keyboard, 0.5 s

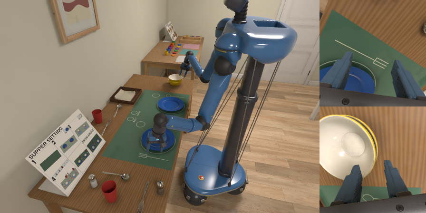R 231 824 1785, -23 97 6, 94 24 -24, 40. L -35 819 764, -16 99 4, -97 -16 -17, 69. Base. Camera 1719, 0 56 83, 100 1 0

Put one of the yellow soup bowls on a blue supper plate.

R> d6 f2 w18 L> a1 r1 s2 i1
